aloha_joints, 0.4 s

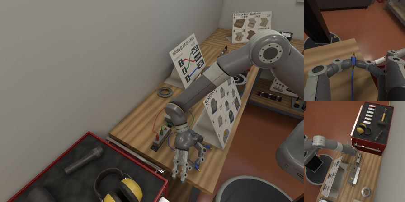R joints -27 50 12 94 1 81 -90, 356 379 45, -66 15 -74, 9 99 12, 8, tips 0 -19 158, 30 102 174, 0 12 161, -30 104 173. Torso joints 787. Camera 156 743 783, 61 -44 -66, -61 -79 -4
[-0.466, 0.879, 0.201, 1.640, 0.013, 1.405, -1.562, 0.05, 0.000, -0.019, 0.158, 0.030, 0.102, 0.174, 0.000, 0.012, 0.161, -0.030, 0.104, 0.173, 0.787]

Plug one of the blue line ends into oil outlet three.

[-0.458, 0.730, 0.213, 1.714, 0.180, 1.341, -1.401, 0.00, 0.000, -0.007, 0.152, 0.030, 0.107, 0.171, 0.000, -0.007, 0.149, -0.030, 0.108, 0.171, 0.787]
